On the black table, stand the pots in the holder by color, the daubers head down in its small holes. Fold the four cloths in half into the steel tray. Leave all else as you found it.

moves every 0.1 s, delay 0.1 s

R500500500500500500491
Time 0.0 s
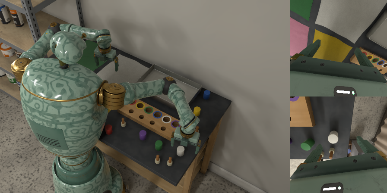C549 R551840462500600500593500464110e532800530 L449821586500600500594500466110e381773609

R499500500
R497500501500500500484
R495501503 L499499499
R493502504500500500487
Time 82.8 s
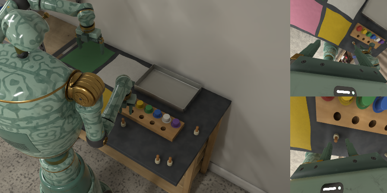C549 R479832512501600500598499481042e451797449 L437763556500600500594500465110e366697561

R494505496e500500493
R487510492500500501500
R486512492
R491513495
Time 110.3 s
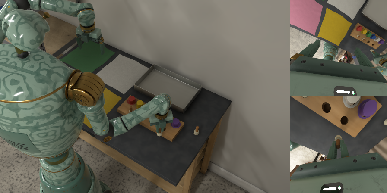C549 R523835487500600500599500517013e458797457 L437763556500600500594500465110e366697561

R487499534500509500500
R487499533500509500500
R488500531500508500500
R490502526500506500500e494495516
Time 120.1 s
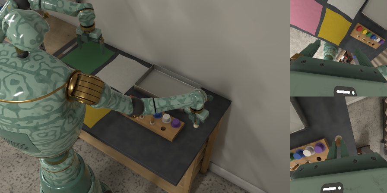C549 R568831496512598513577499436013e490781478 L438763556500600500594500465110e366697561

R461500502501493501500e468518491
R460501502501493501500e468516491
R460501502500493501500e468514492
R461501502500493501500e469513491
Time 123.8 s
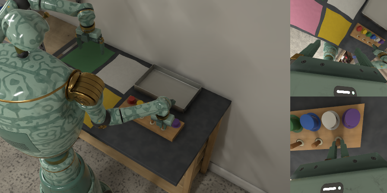C549 R528846498508598515590499456013e453793473 L438763556500600500594500465110e366697561

hold
hold
R500500500500500500517
hold
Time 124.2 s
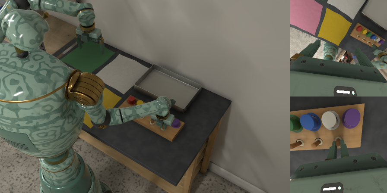C549 R528846498508598515590499456013e453793473 L437763556500600500594500465110e366697561

hold
hold
R500497499
R500490499
R500482499
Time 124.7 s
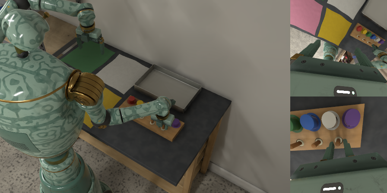C549 R528846498508598516590499456030e453793473 L437763556500600500594500465110e366697561

R499475500
R498470500500500500516
R496465500e506502493
R495464501500500501526e508503490
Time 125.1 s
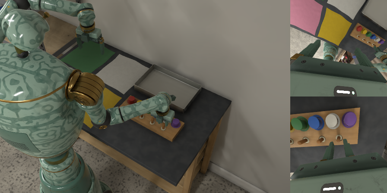C549 R528836498509598515590499456035e454793472 L437763556500600500594500465110e366697561

R494468501e509502490
R494476500e507502491
R496487500
hold
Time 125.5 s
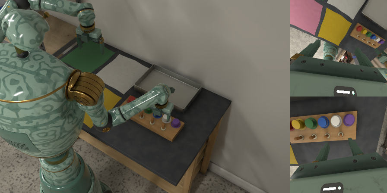C549 R526823499508598515590499456061e456794469 L437763556500600500594500465110e366697561

hold
hold
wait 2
R500499499
hold
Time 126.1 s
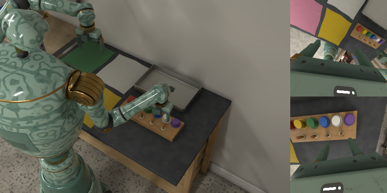C549 R525822499508598515590500456061e457794468 L437763556500600500594500465110e366697561

R500500499
hold
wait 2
L501500498499500499500
L503501494497499498500
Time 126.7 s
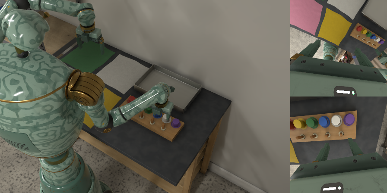C549 R525822498508598515590500456061e457794468 L438763556500600500594500465110e366697561

L506502489494498496500e499502501
L509502484491497494500e496503502
L512501479488495492500e495505503
L515499474485493490500e494507504
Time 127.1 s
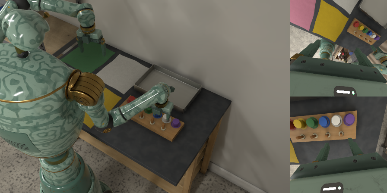C549 R525822498508598515590500456061e457794468 L441764551507599490595490469110e366698562

L518496470482491488500e492509505
L521492467479489486500e492512506
L524487466475486485500e491512506
L526479466471483485500e490513506
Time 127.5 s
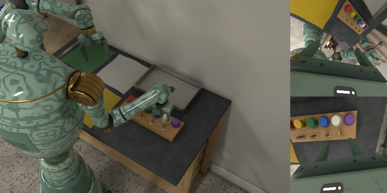C549 R525822498508598515590500456061e457794468 L448762538527591467594468488110e363701564

L528472469468480486500e489515506
L529465475465477486500e488517506
L530459484462473487500e487518507
L529455495459470489500e486519506
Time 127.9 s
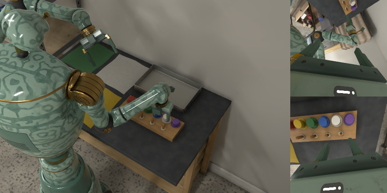C549 R525822498508598515590500456061e457794468 L460750526556561444583455534110e359707566

L527455509456468492500e486520505
Re500500500 L523458524454466494500e484522505
L518466538452464497500e484523504
L512477549451463500500
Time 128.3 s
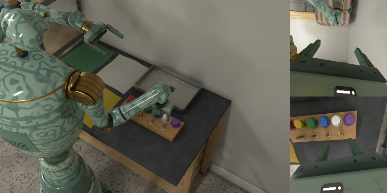C549 R525822498508598515590500456061e457794468 L471732532586520452550488586110e353713568

L504490558451463503500
L496506562452463505500e482522502
L487522562453463508500e482521501
L479537558454463511500e483521500
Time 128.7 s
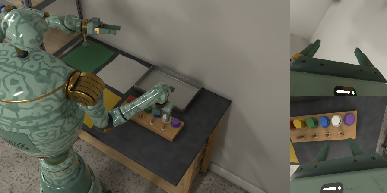C549 R525822498508598515590500456061e457794468 L472731555600506495501553585110e347721569

L471552554455463514500e486523498
L463571549456463517500e487526497
L455586543458463520500e488529495
L447593532460464522500e490529494
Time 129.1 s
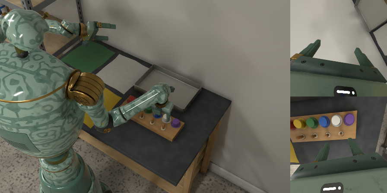C549 R525822498508598515590500456061e457794468 L459755577587537532455585525110e340731569

L442591516462466523500e491527493
L439585501466469524500e491525493
L438575490469473524500e492523492
L441565482473477523500e492521492
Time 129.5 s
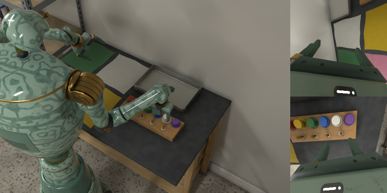C549 R525822498508598515590500456061e457794468 L435791583551578535434562458110e336742566

L445553478476480521500e493518492
L451543476479484520500e494516493
L457533476482487518500e495513494
L464526477485490515500e496512494
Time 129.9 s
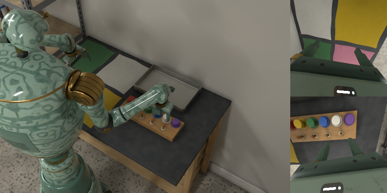C549 R525822498508598515590500456061e457794468 L413812574519597515437524426110e332750562

L471518481489492512500e497509495
L478513485492495510500e498507496
L485508490494497507500e499504498
L493504495e500502499
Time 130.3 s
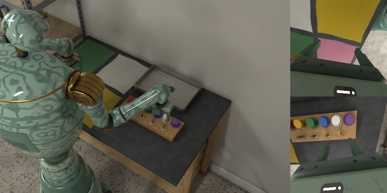C549 R525822498508598515590500456061e457794468 L402819567502600502443503418110e330755560

hold
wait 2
R500499500
R501499501500500499500
R502498503499499498500
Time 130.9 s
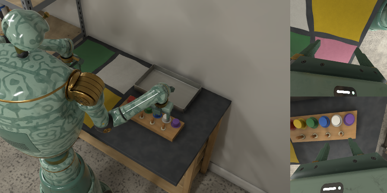C549 R525822498508598515590500456061e457794468 L401820567500600500443500418110e330755560

R502496504499498497500e502500498
R503495506498498496500e504501497
R504494508498498495500e504500499
R505493511497497494500e504500501
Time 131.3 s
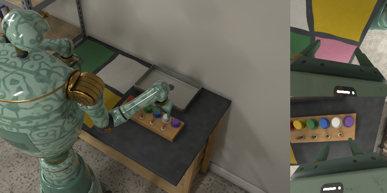C549 R526821500511598514591495458061e458794468 L401820567500600500443500418110e330755560

R506491513497496492500e504499500
R506490515497495491500e505499500
R506488517497495490500e505499500
R506487519497495489500e506500500
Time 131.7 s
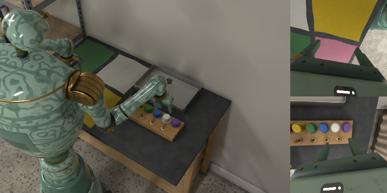C549 R529818506521597510592484464061e460794468 L401820567500600500443500418110e330755560

R505485522497494488500e506500500
R504483524497493486500e506499500
R502482527498492485500e506499500
R500481529499492484500e506499499
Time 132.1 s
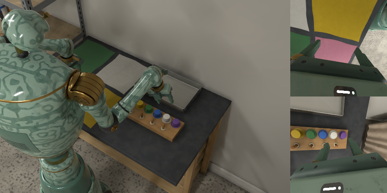C549 R531811515537593508590466473061e462794468 L401820567500600500443500418110e330755560

R497479532499491483500e507499499
R494478535500490482500e508499498
R489478537501488481500e508499498
R484478538502487480500e508499497
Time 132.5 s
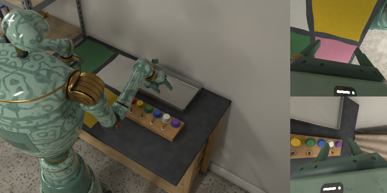C549 R530803528557581512582445485061e466793468 L401820567500600500443500418110e330755560

R478478540503486480500e509499497
R471480541504484481500e509499496
R464481541505482481500e510499495
R456484539506480481500e510499494
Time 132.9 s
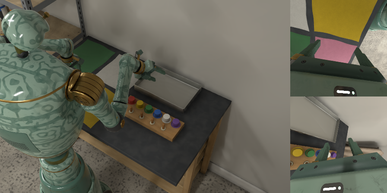C549 R522794545574562527565424498061e469793467 L401820567500600500443500418110e330755560

R448488537507478482500e510499493
R440491533504473479500e511499490
R440489526496465467500e512500483
R451483516485462453500e510502475
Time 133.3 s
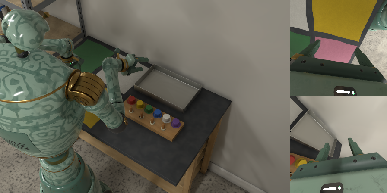C549 R501789561575538554540409509061e473792465 L401820567500600500443500418110e330755560

R466478506479467444500e508502473
R476476500478474440500e506501473
R477478497479478438500e505500472
R474479494481481436500e504500472
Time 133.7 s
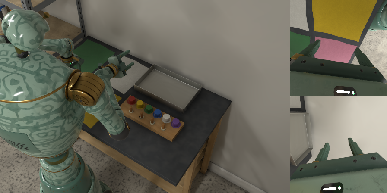C549 R485781566559506580460416536061e475793455 L401820567500600500443500418110e330755560

R470481492483484434500e504499473
R466484489486486432500e503498474
R462488486489486430500e504497473
R457493483492487429500e504496473
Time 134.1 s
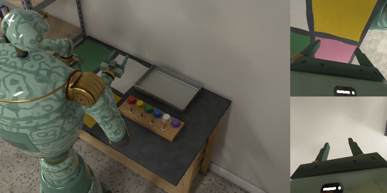C549 R472773563533486593406495533061e477793444 L401820567500600500443500418110e330755560

R454497480496488428500e504495474
R452501476500487427500e503494474
R451506472504486427500e504493474 L499500499
R449511467509484427500e505492476
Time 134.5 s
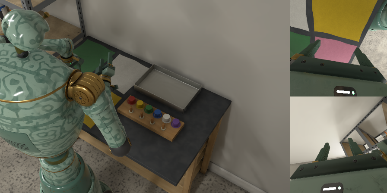C549 R452772555496479598445582515061e478791433 L401820567500600500443500418110e330755560

R444516463514479430500e508491480
R441518465512470448500e515492495
R450515477499467480500e523494516
R466510493484472506500e527496530
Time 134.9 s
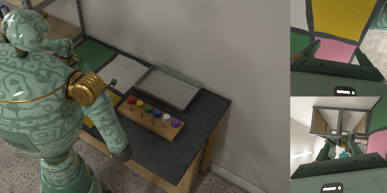C549 R429779541451490587526593526061e481788426 L401820566500600500443501418110e330755560

R480506502475479517500e526495535
R488504504471484518500e524493534
R492505504470487516500
R495506504469489513500
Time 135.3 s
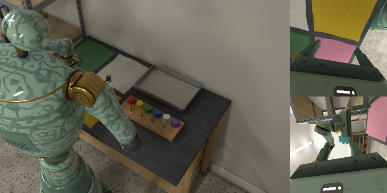C549 R418782540426502568505600502061e491786438 L401820567500600500443500418110e330755560

R498507504468491511500
R502508504468494509500
R505509504467496507500
R507509504467498506500
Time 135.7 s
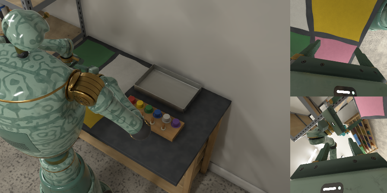C549 R417786542417516554490590458061e499781450 L401820567500600500443500418110e330755560

R510509504468500504500
R513511503469502500500
R517517498473499491500
R519525488488488478500
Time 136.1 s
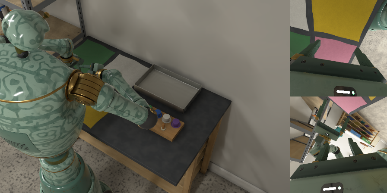C549 R421790543415533542485561422061e507773459 L401820566500600500443500418110e330755560

R520532479508473467500
R519533475522463465500
R519529476526459468500e502493509
R519524479524458472500e500496507
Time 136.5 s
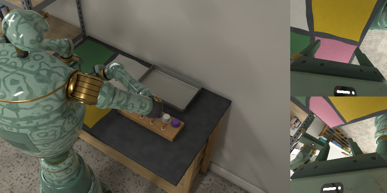C549 R429802536426565520533560427061e512765467 L401820567500600500443500418110e330755560

R520520483521459475500e500497508
R522518486518461478500e501496507
R523516488516462480500e501496506
R523512490514463481500e501496506 L500499500
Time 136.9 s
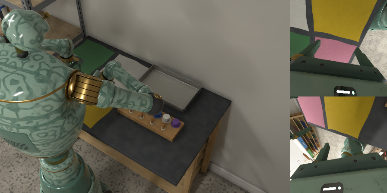C549 R438811529447585506583553480061e512764469 L401820566500600500443500418110e330755560

R523510491511465483500e500497506
R523508494509468484500e500497506
R522507496507470485500e500497505
R520505497506472486500e500497505
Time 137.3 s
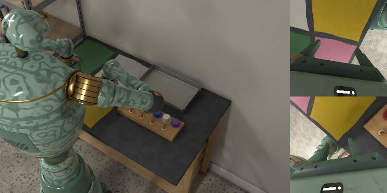C549 R448816525469595501590529532061e513762471 L401820566500600500443500418110e330755560

R519503498505475488500e500497504
R517501499503478489500e500498503
R516500500502481490500
R513500500502483492500
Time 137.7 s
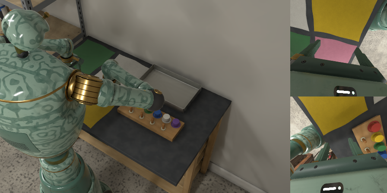C549 R456817525486599499576511565061e513761472 L401820567500600500443500418110e330755560

R511500500502486493500
R509500500501489494500
R507500500500492496500
R505499500500494497500
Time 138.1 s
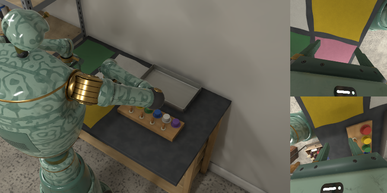C549 R461817525497600500561502579061e513760473 L401820566500600500443500418110e330755560

hold
hold
R496505502 L501504499500500500494
R491511505 L501509499500500500483
